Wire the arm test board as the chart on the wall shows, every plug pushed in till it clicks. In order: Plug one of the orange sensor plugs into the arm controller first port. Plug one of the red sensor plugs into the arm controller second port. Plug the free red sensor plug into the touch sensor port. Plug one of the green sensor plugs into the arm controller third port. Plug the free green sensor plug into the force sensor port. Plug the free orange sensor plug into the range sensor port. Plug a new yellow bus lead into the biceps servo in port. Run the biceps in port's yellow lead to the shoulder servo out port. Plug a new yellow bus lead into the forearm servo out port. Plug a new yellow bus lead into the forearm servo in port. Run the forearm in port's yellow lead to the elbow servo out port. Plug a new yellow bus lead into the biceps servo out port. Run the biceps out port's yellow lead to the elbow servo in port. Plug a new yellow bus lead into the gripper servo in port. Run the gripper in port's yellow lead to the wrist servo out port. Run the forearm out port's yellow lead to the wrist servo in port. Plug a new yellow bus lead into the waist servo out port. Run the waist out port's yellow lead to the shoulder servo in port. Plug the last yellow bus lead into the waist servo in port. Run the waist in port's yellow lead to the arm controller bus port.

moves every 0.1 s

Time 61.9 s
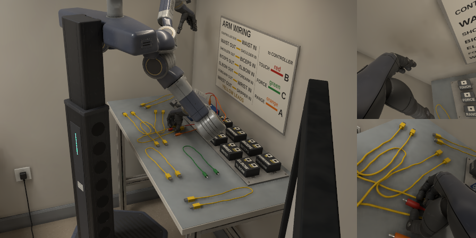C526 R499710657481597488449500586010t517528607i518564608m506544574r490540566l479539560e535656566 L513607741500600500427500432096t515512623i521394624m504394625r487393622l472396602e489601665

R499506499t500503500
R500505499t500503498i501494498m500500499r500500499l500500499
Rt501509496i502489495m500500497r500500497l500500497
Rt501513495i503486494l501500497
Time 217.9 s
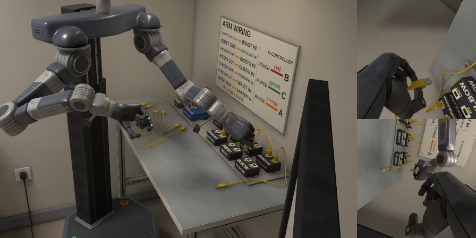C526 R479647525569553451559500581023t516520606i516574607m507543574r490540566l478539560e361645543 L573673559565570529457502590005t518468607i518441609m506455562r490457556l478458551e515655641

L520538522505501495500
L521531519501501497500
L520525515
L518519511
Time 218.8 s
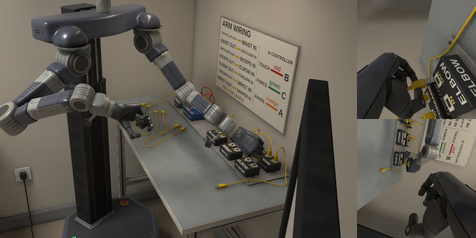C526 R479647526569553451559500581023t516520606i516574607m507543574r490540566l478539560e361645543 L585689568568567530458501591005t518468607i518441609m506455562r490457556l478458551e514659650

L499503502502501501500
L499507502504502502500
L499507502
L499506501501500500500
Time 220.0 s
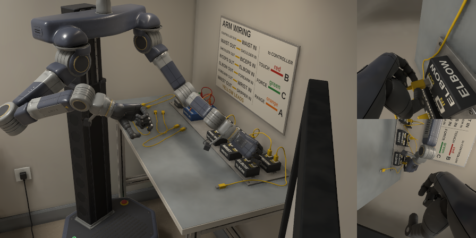C526 R479647526569553450559500581023t516520606i516574607m507543574r490540566l478539560e361645543 L584693568568567532460498591005t518468607i518441609m506455562r490457556l478458551e514660649

L497504501
hold
hold
hold
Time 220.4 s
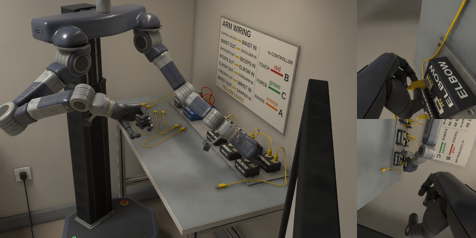C526 R479647526569553451559500581023t516520606i516574607m507543574r490540566l478539560e361645543 L584694567568567532460498591005t517468607i518441609m506455562r490457556l478458551e514660649

L498503502497500499500t502483490i504519488
L497503502494500498500t502482489i504519487
L497504502494500498500t503482489i504520487
L497505502496500499500
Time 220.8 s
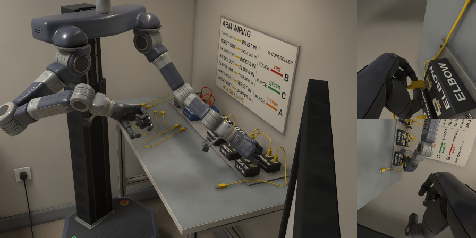C526 R479647526569553451559500581023t516520606i516574607m507543574r490540566l478539560e361645543 L583694567569567527460505591005t517467607i519441609m506455562r490457556l478458551e512662651

L498507503
L498508502t503481488i504521486
L498510502
L498512503
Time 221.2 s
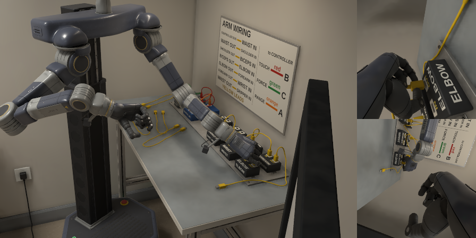C526 R479647526569553450559500581023t516520606i516574607m507543574r490540566l478539560e361645543 L583695567570567526460507591004t516467606i518441609m506455562r490457556l478458551e511662652

L498512503
L499513504
L499513504
hold
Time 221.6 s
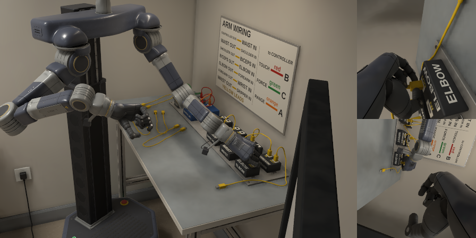C526 R479647526569553450559500581023t516520606i516574607m507543574r490540566l478539560e361645543 L583697567570567525460507591004t515467606i518441610m506455562r490457556l478458551e511663652

L498510504
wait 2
L499503502500500501500t504484491i504519487m500500501r500501501l500500501
L500497501500500500500t503494497i502507494m500501505r500502504l500500503
L500496501t501508500i499492498m500502510r500502507l501502507
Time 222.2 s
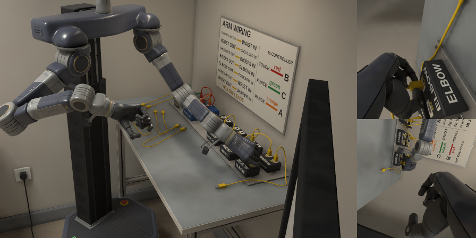C526 R479647525569553451559500581023t516520606i516574607m507543574r490540566l478539560e361645543 L583697567570567525460507591004t516467606i518441609m506455564r490458557l478458552e511663652

L499495501t501510499i498486498m500500508r500502508l501502504
L495489501t500513501i497484499m500500506r500501507l500501503
L492482501i498491500m500500503r500501505l500500502
L487474501500499501500t500504500i500498500
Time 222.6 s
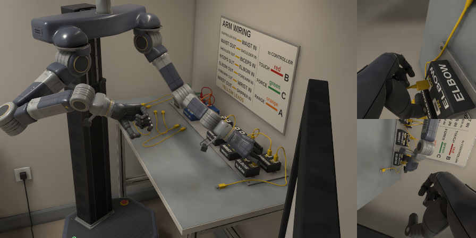C526 R479647525569553450559500581023t516520606i516574607m507543574r490540566l478539560e361645543 L581692567570567525460507592024t517479607i516426607m506456573r490460566l478460557e511663653

L482467503499499503500r500500501l500500502e504497500
L476461505498497507500r500500499
L472457508497494512500
L469459507496493514500l501501501
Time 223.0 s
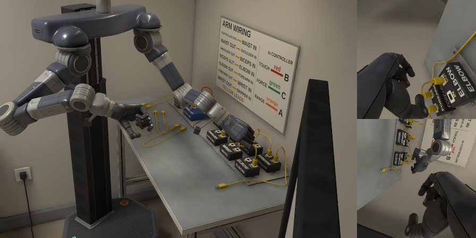C526 R479647526569553451559500581023t516520606i516574607m507543574r490540566l478539560e361645543 L571676569562574526455505589024t517480606i517426607m506456574r490460566l478460559e512662652

L467464505496493514500
L468472501497493513500
L472479498497494511500
L483489498498497507500
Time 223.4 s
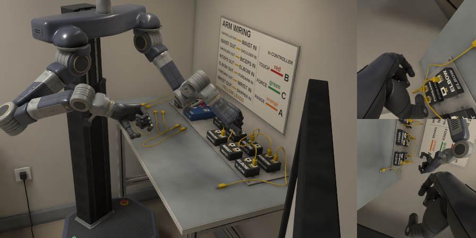C526 R479647525569553451559500581023t516520606i516574607m507543574r490540566l478539560e361645543 L557664570544586527447501585024t517480606i517426607m506456574r490460566l479461560e513658645

L494496500
hold
hold
hold
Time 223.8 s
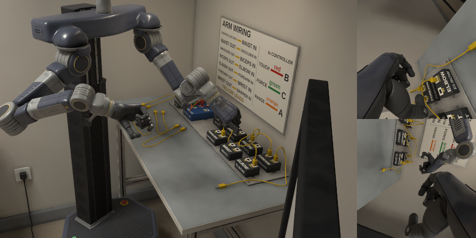C526 R479647526569553451559500581023t516520606i516574607m507543574r490540566l478539560e361645543 L556663570542587527446500584024t517480606i517426607m506456574r490460566l479461560e513658644

hold
B499499503
B496496511
B491492524
B486488536
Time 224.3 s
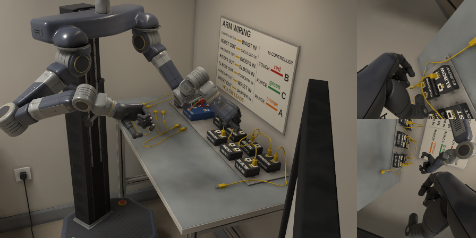C526 R482647527571553453556500583023t516520606i516574607m507543574r490540566l478539560e362645541 L556663574541587529443500582024t517480606i517426607m506456574r490460566l479461560e511658647

B482485547
B479481556
B477478564
B475476570
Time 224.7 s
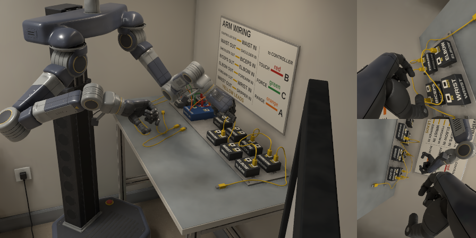C526 R487647538578553466541500591023t516520606i516574607m507543574r490540566l478539560e368645531 L553663596535587535430500571024t517480606i517426607m506456574r490460566l479461560e496658660

B473475573
B473475575
B473475574
B474476571
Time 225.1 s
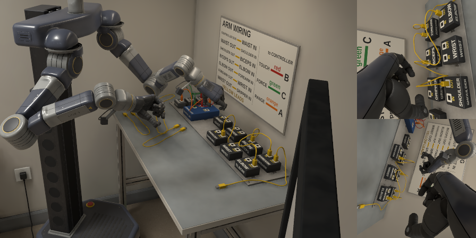C526 R493647553583553484519500598023t516520606i516574607m507543574r490540566l478539560e378645518 L543663625527587542416500554024t517480606i517426607m506456574r490460566l479461560e474658674

B476477566
B479480559
B482483551
B485487541
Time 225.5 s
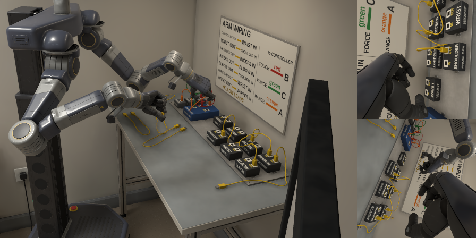C526 R495647565585553500501499600023t516520606i516574607m507543574r490540566l478539560e389645510 L531663645518587546407500537024t517480606i517426607m506456574r490460566l479461560e454658681

B489491529
B494495516
hold
hold
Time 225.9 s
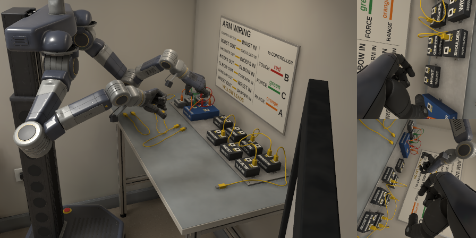C526 R495647569585553505495500600023t516520606i516574607m507543574r490540566l478539560e392645508 L527663651516587547405500532024t517480606i517426607m506456574r490460566l479461560e447658683

hold
hold
hold
hold
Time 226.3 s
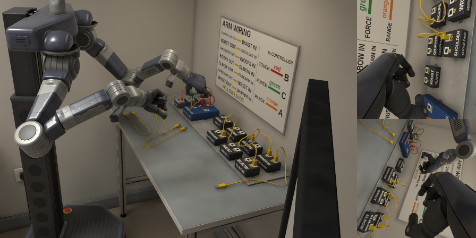C526 R495647569585553505495500600023t516520606i516574607m507543574r490540566l478539560e392645509 L527663651516587547405500532024t517480606i517426607m506456574r490460566l479461560e447658683

hold
L499500501
hold
hold
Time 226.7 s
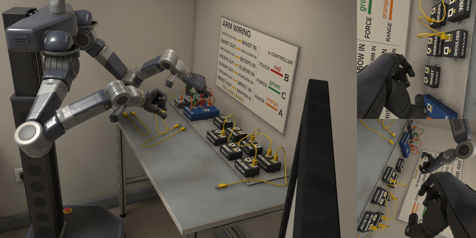C526 R495647569585553505495500600023t516520606i516574608m507543574r490540566l478539560e392645509 L527663651516587547405500532024t517480606i517426607m506456574r490460566l479461560e447658683

Ri500500501
Rt501497507i499505509
Rt501487515i498517516
Rt500476516i499526514
Rt499473510i500521507
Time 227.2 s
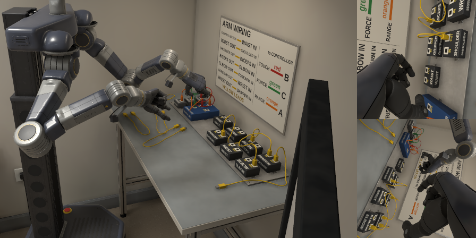C526 R495647569585553505495500600052t517503623i514597624m507543574r490540566l478539560e392645509 L527663651516587547405500532024t517480606i517426607m506456574r490460566l479461560e447658683

Rt501481503
Rt499492499i501506499
Rt498497499
Rt498498499
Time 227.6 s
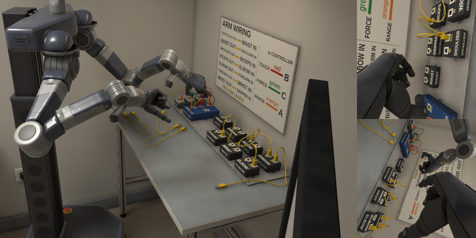C526 R495647569585553505495500600071t515489623i516605624m507543574r490540566l478539560e392645509 L527663651516587547405500532024t517480606i517426607m506456574r490460566l479461560e447658683

Ri500501500
hold
Rt500509502i500490502 L499499501500501500500
Rt500518502i500488502 L496496503502504499500
Ri500488501 L493493506503509498500
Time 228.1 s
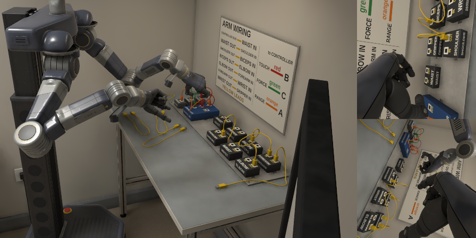C526 R495647569585553505495500600059t515496625i516597626m507543574r490540566l478539560e392645509 L527663652517586548406500534024t517480606i517426607m506456574r490460566l479461560e447658683

Rt500511500i500488500 L488491510504513498500
Rt499510500i499489500 L482490515506515498500
Rt499511500i499488500 L476489520507518496500
Rt500511500i500489500 L472489524507520496500
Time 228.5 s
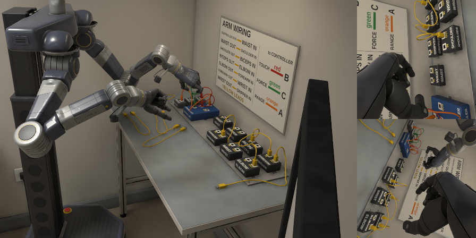C526 R495647569585553505495500600037t515511625i515583626m507543574r490540566l478539560e392645509 L520658658533581549417500555024t517480606i517426607m506456574r490460566l479461560e440663691

Rt501507499m500500499r500500499l501500499 L470489527507521495500
R499499502500501501500t500499500i500498500m499500500r500500501l501500500 L469490528506522494500
R497499507500504506500t500499500i500497500r500500501 L468490529506522494500
R495499514499507512500t501513498i502485497m500500498r500500499l500501499 L468490529506521494500
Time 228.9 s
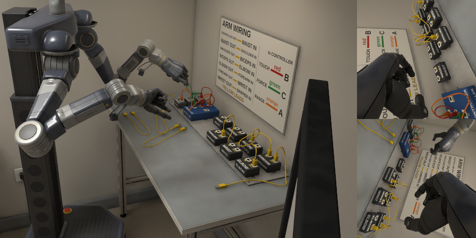C526 R495647570583556503497499600029t515516625i515576626m506543574r490540566l479539560e394644507 L508653669555572542440500580024t517480606i517426607m506456574r490460566l479461560e423671698

R492501524500510516500t500502500i500499500m500501500r500501500l500501500 L469491529505521493500
R489504534501512519500m500500501 L470492529504521493500
R485506544502513521500r500500501l500500501 L472493527503520493500
R483508550503514522500 L476494524502519494500
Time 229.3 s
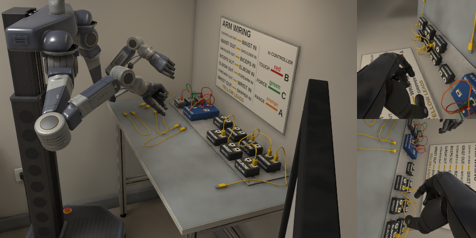C526 R490649584563577491514500599025t515519625i515575626m506543574r490541566l479540560e415634504 L496649681574562525468500595024t517480606i517426607m506456574r490460566l479461560e407676698

R482511553505515523500 L481496521501517494500
R481512555506515522500e568495533 L485497517501515495500
R480513555507514521500e558500539 L489498512501512496500
R480514555508513520500e547507544 L492498507500510496500
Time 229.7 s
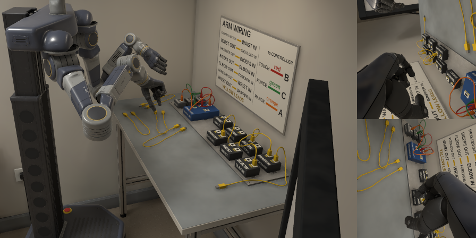C526 R482656608532594488535500593026t515518625i515575626m506543575r490540566l478539560e444632517 L490647687583554508490500600024t517480606i517426607m506456574r490460566l479461560e403676698

R479515554509513519500e536514546 L496499503
R479516553509513519500e527517546 L498500501
R480517553510513518500e518520544
R480518553511512517500e509523541
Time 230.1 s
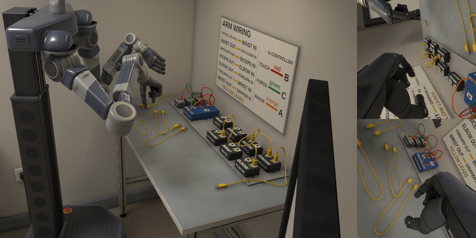C526 R472663632502600498553500585026t515518625i515575626m506543575r490540566l478539560e457639537 L489647688585553504495501600024t517480606i517426607m506456574r490460566l479461560e402676698

R480519552512512516500e502526538
R480520551512512515500e496527535
R479521551513512514500e490528533
R479522551514512513500e485529530
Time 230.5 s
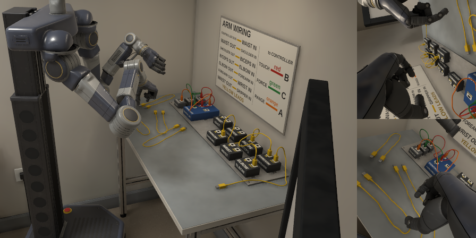C526 R463672657480596518568501574026t515518625i515575626m506543575r490540566l478539560e457650554 L489647688585553504495501600024t517480606i517426607m506456574r490460566l479461560e402676698

R480524550514512512500e481529528
R481526548514512512500e477528526
R482526544514511510500e475526522
R484526539513510508500e475522519
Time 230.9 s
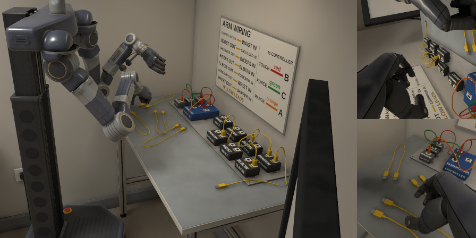C526 R454684679468586540579501561026t515518625i515575626m506543575r490540566l478539560e448662566 L489647688585553504495501600024t517480606i517426607m506456574r490460566l479461560e402676698

R486526533510507506500
R489526526506504503500
R493524518503502501500
R496521510502501500500
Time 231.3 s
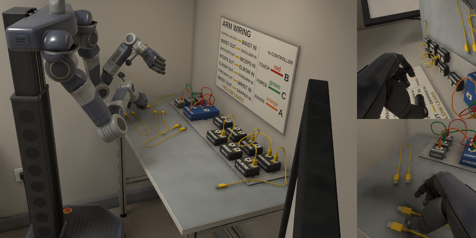C526 R449695692466580550583501556026t515518625i515575626m506543575r490540566l478539560e442667573 L489647688585553504495501600024t517480606i517426607m506456574r490460566l479461560e402676698

R499512504
hold
L499499499
hold
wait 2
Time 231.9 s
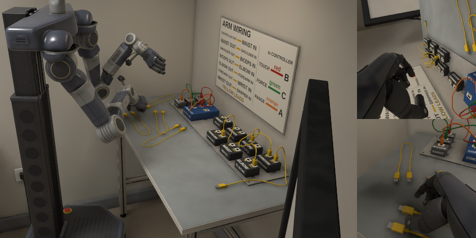C526 R449698693466579551584500555026t515518625i515575626m506543575r490540566l478539560e440668574 L489647688585553504495501600024t517480606i517426607m506456574r490460566l479461560e402676698

R500499498 L499499498
R501499498
L499500498
hold
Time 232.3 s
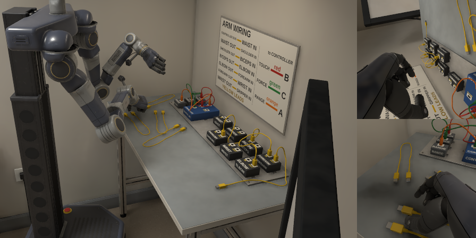C526 R450698693466579551584500555026t515518625i515575626m506543575r490540566l478539560e440668574 L489647688585553504495501600024t517480606i517426607m506456574r490460566l479461560e402676698

hold
hold
R497506503t500507500i500495500
R495512507500499500500
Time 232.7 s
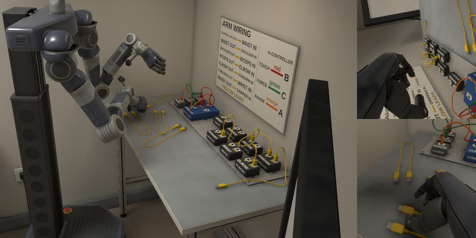C526 R449700694466579551583500555022t515521625i515573626m506543574r490540566l478539560e440668574 L489647688585553504495501600024t517480606i517426607m506456574r490460566l479461560e402676698

R495513506i500494500
R497512502500499500500t500505500i500494500
R498510500t500505500i500494500
R499506499501499500500t500505500i500494500e502499500
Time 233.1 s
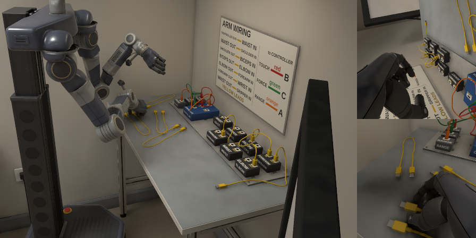C526 R448705696465579550582500557012t515528625i516566626m506543574r490540566l478539560e439668576 L489647688585553504495501600024t517480606i517426607m506456574r490460566l479461560e402676698

R499503499t500505500i500494500e503498499
Rt500505500i500494500
Rt500505500i500494500
Rt500505500i501493500
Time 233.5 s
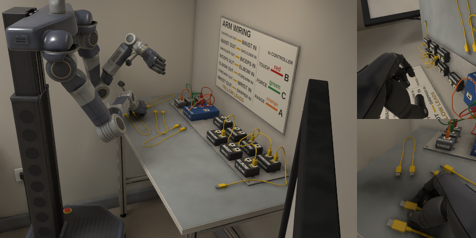C526 R448706696465579551582500557005t515532625i515561626m506543574r490540566l478539560e440668576 L489647688585553504495501600024t517480606i517426607m506456574r490460566l479461560e402676698

Rt500504498i501495498r500500499
Rt501511496i502489495m500500497r500500497l501500498
Rt502517494i503484493
Rt502518494i503484494m500500497r500500497l501500497
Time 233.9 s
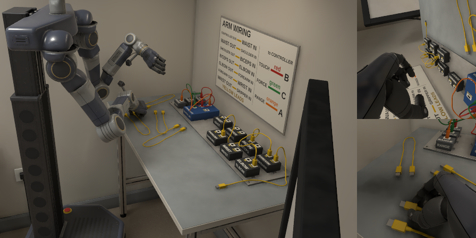C526 R448706696465579551582500557003t515533624i517559625m506543572r490540564l479539558e440668576 L489647688585553504495501600024t517480606i517426607m506456574r490460566l479461560e402676698

R500498499i502484494m500500497r500500497
R500492498m500500497r500500497l501500497
R500484497m500500497r500500497
R502477494500500499500m500500497r500500497l500500498
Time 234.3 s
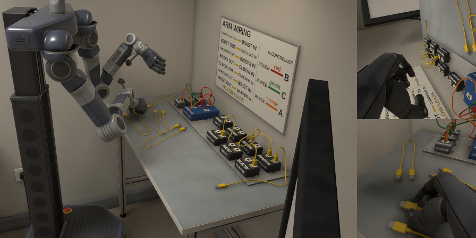C526 R448701695465579551582500557003t515533624i516559625m506544569r490540560l479540555e441668575 L489647688585553504495501600024t517480606i517426607m506456574r490460566l479461560e402676698

R504471489500499497500m500500497l500500498
R506465483500496495500m500500497r500501497l500500498e511493487
R507461477500494493500e514490481
R510460471501494491500m500500497l500501498e514489476
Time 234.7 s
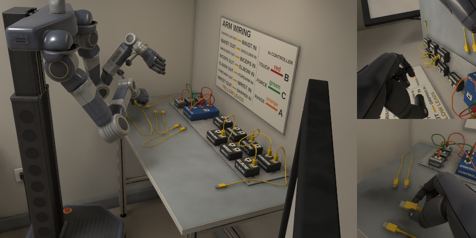C526 R452686687469582549579493561003t515533624i516559625m506544566r490541558l479540553e444665569 L489647688585553504495501600024t517480606i517426607m506456574r490460566l479461560e402676698

R512461468501493491500
R512461466501493490500m500501498r500501499
R513462464502493490500
R513463463502493490500m500501499r499501499l500501499
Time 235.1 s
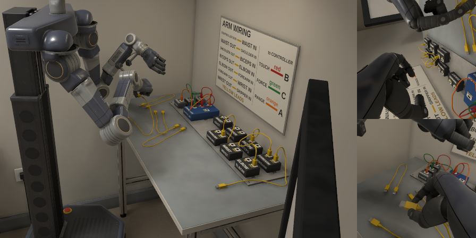C526 R458669671477584549570480568003t515534624i516559625m506545563r490542557l478541552e448660556 L489647688585553504495501600024t517480606i517426607m506456574r490460566l479461560e402676698

R514463463502493490500e510478464
R514464463502493490500e508475462
R514465463503493490500r500501499e503475461 L499499499
R513464463504494490500e498476461
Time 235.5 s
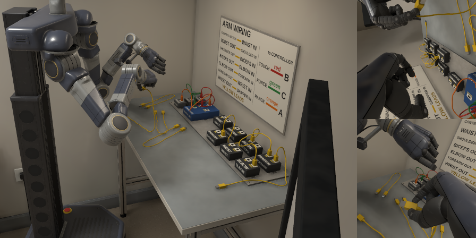C526 R465653655486585550559466574004t515533624i516559625m506545563r490542556l478542551e450651540 L489647688585553504495501600024t517480606i517426607m506456574r490460566l479461560e402676698

R513464463504494490500
R514464463504494491500
R514463463505495491500
R513463464505495491500
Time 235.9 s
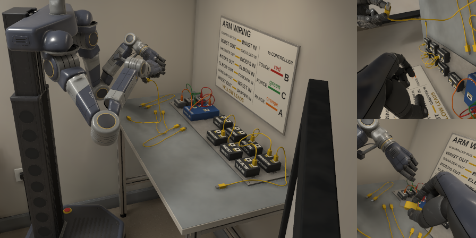C526 R471637639495583555547454575004t515533624i516559625m506545563r490543556l478542551e445642524 L489647688585553504495501600024t517480606i517426607m506456574r490460566l479461560e402676698

R512463465505495491500
R513462466507495491500
R513461467509495491500
R512461468510495491500
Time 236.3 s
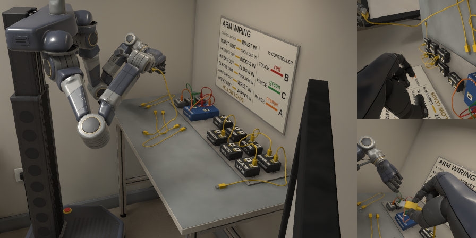C526 R477620624502577564534439572004t515533624i516559625m506545563r490543556l478542551e438641518 L489647688585553504495501600024t517480606i517426607m506456574r490460566l479461560e402676698

R511461469511496491500e491509500
R510459471512497491500e495506501
R510457473512497492500e502502503
R509456476508496494500e511488499
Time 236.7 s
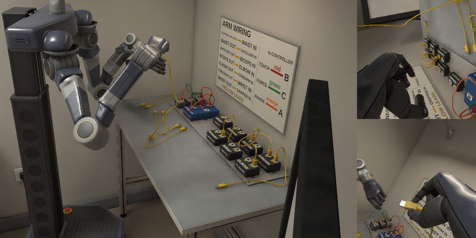C526 R482601611508564576521424562004t515533624i516559625m506545563r490543556l478542551e436644518 L489647688585553504495501600024t517480606i517426607m506456574r490460566l479461560e402676698

R508454479502497496500
R506454483500498497500
R504456488500498498500
R502460492500498498500e515469498
